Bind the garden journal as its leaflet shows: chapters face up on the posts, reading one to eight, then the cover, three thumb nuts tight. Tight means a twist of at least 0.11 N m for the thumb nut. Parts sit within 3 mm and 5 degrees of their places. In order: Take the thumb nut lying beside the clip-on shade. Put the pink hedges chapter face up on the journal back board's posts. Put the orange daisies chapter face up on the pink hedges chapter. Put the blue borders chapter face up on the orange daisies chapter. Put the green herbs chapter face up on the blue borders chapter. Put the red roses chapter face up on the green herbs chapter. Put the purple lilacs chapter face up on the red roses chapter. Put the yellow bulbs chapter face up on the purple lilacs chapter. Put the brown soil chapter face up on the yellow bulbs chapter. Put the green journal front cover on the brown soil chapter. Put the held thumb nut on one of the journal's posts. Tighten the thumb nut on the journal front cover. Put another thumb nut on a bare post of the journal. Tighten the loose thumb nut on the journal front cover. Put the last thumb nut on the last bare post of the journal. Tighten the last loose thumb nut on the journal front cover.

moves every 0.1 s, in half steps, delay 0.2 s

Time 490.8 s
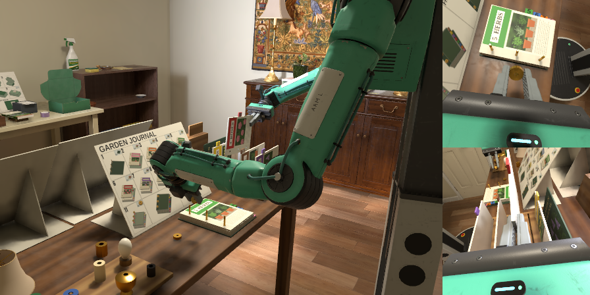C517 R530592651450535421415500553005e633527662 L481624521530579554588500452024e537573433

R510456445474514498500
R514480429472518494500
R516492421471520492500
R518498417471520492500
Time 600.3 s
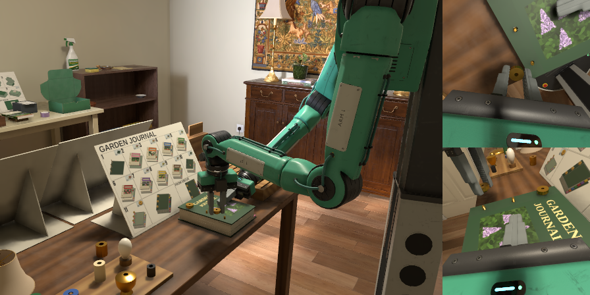C517 R501640549438531428424501565000e598567628 L499635521500600500593500536024e567583457

hold
hold
L498502500
hold
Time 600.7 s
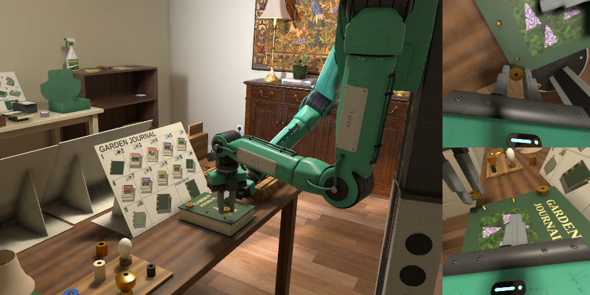C517 R501640549438531428424501565000e598567628 L505635522500600500592500540024e573583460

L496504506
L493508510
L495510512
L497512510
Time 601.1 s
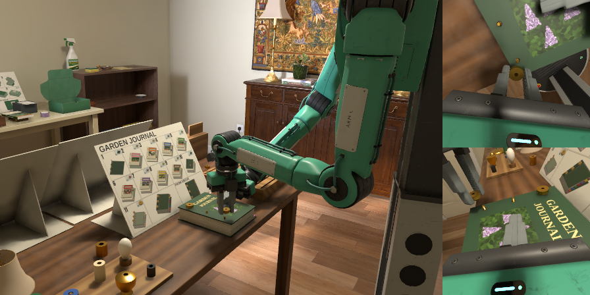C517 R501640549438531428424501565000e598567628 L504635522500600500592500540024e572583460

L498512506
L498510504
L498506500
hold
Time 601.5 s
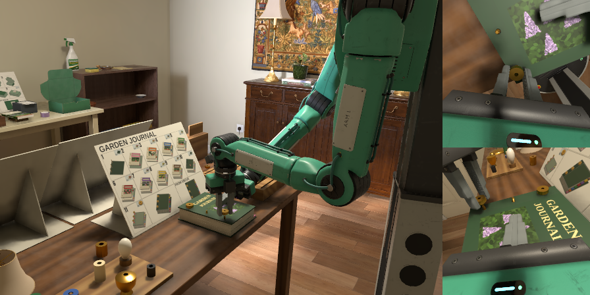C517 R501640549438531428424501565000e598567628 L504638524500600500592500540024e571583462

hold
L500500500
hold
L500502500
L500504498500506500500
L500504498500538502500
